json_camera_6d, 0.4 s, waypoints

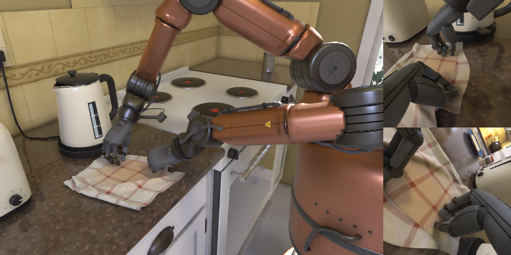R -202 90 791, -9 85 51, -54 39 -75, 10, tips 13 28 105, 18 50 105, 3 51 106, -10 49 102. L -87 101 779, -9 48 87, 98 -12 17, 0, tips 14 -35 104, 14 -45 104, 5 -37 61, -8 -34 54. Camera 1353, 0 -90 -43
{"right": {"position": [-0.202, 0.090, 0.791], "rotation": [0.840, 0.340, -0.423, -0.536, 0.394, -0.747], "gripper": 0.010, "thumb": [0.013, 0.028, 0.105], "index": [0.018, 0.050, 0.105], "middle": [0.003, 0.051, 0.106], "ring": [-0.010, 0.049, 0.102]}, "left": {"position": [-0.087, 0.101, 0.779], "rotation": [-0.183, -0.868, 0.462, 0.979, -0.116, 0.169], "gripper": 0.000, "thumb": [0.014, -0.035, 0.104], "index": [0.014, -0.045, 0.104], "middle": [0.005, -0.037, 0.061], "ring": [-0.008, -0.034, 0.054]}}

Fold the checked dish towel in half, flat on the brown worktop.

{"right": {"position": [-0.203, 0.091, 0.790], "rotation": [0.840, 0.339, -0.423, -0.536, 0.394, -0.747], "gripper": 0.000, "thumb": [0.013, 0.037, 0.105], "index": [0.018, 0.041, 0.106], "middle": [0.003, 0.041, 0.106], "ring": [-0.010, 0.042, 0.102]}, "left": {"position": [-0.086, 0.106, 0.781], "rotation": [-0.187, -0.864, 0.467, 0.979, -0.121, 0.167], "gripper": 0.000, "thumb": [0.012, -0.035, 0.104], "index": [0.013, -0.048, 0.105], "middle": [0.005, -0.037, 0.060], "ring": [-0.008, -0.034, 0.054]}}
